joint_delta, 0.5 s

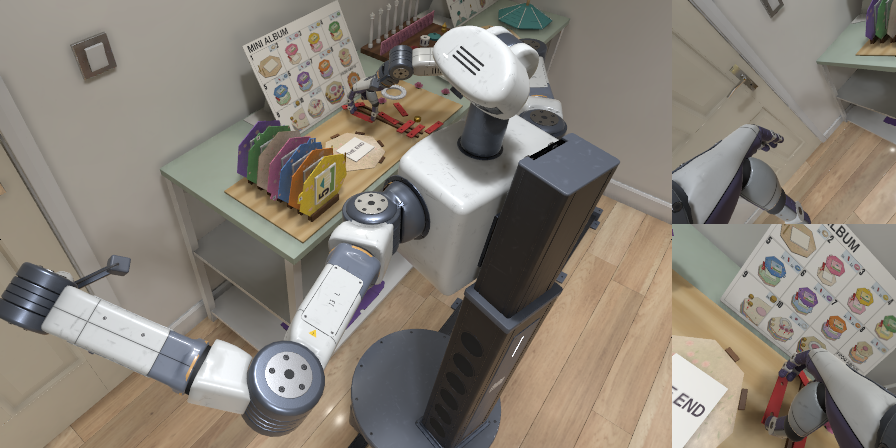R joints 90 50 -97 97 67 -52 38, 631 -210 57, 0 0 -100, 95 30 0, 57, tips 14 10 125, 24 81 125, 6 84 125, -10 41 58, -21 40 53. L joints 84 124 -68 86 114 -78 -37, 228 702 223, 0 0 -100, -100 0 0, 96, tips 15 12 123, 21 -106 124, 4 -106 125, -13 -107 122, -28 -104 102. Torso joints 575. Base. Camera -374 631 925, 55 -41 -72, -58 -81 1

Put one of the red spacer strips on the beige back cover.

R543432515631441370703485t501516499i499493499m500494499r499501499l500501499 L498498505498500497501500 T498 B500500500
